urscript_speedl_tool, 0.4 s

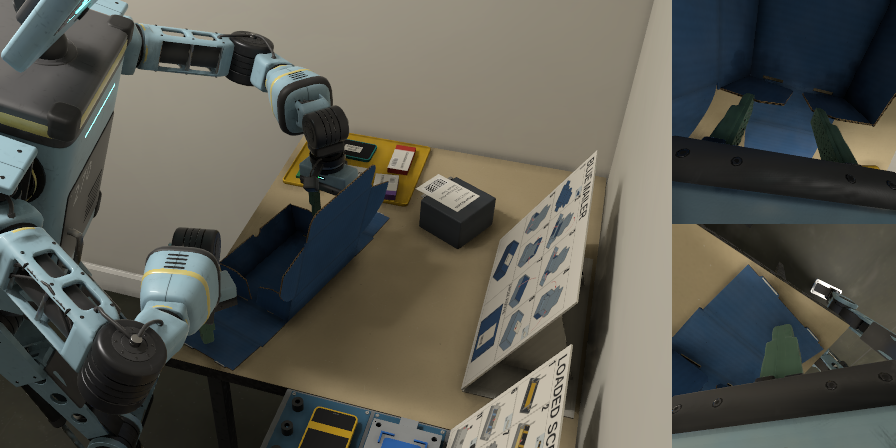R -239 1094 1014, -2 100 0, -89 -2 -46, 0. L -14 1047 1300, 5 100 -4, -82 6 57, 65. Base. Camera 1131, 0 64 77, 100 0 0

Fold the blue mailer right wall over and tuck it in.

speedl(in_tool([0.035, 0.060, 0.015, -0.03, -0.01, -1.07]), a=5) # right
rq_move(254) # right
speedl(in_tool([0.000, 0.000, 0.000, 0.00, 0.00, 0.00]), a=5) # left
rq_move(101) # left
set_base([0.000, 0.000, 0.000])
